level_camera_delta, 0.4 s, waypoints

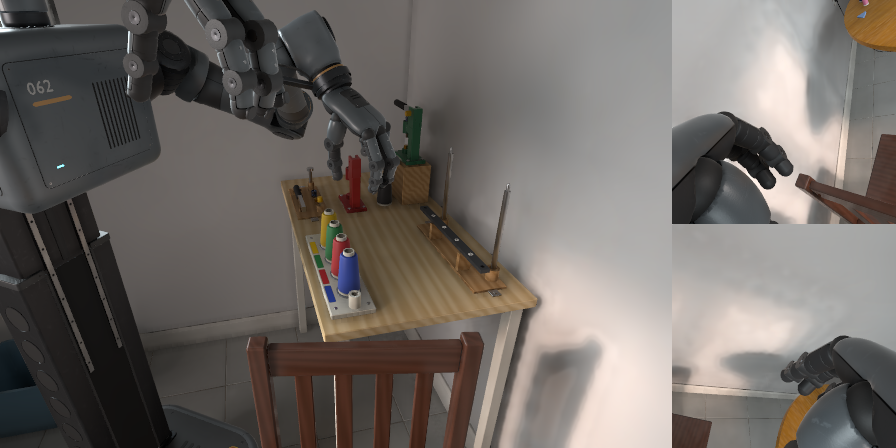R -104 53 324, 1 100 0, 93 0 -36, 96, tips 17 -13 122, 29 106 123, 6 107 125, -18 107 121. L 28 242 618, 0 100 0, -78 0 63, 60, tips 17 -8 124, 27 -85 125, 6 -85 125, -13 -40 66. Base. Camera 628, -1 47 88, 100 2 0

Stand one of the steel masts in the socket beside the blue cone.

R500500501 L522503516500497500489t500492500i499508500m500508500r500500499 B500500500
